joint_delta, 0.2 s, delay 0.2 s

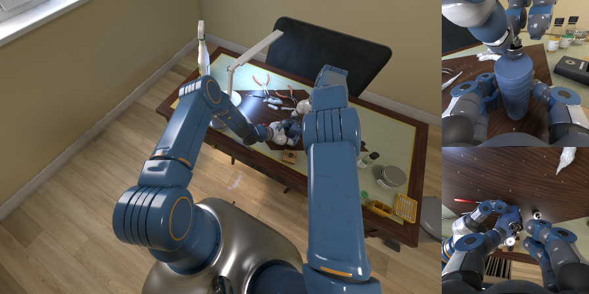R joints -31 83 -49 46 33 67 80, 624 -8 122, 0 0 -100, 23 -97 0, 24, tips 0 -24 116, 15 23 117, -15 23 117. L joints 21 80 14 87 114 44 -98, 611 10 42, 66 -71 -24, -73 -68 0, 33, tips 0 29 115, 15 -26 117, -15 -27 117. Torso joints 186. Camera 37 34 753, 42 26 -87, 52 -85 0

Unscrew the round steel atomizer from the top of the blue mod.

R503507503499500492499501t500500500i500500500m500500500 L500500500500499500501485t500482491i500516492m500517492
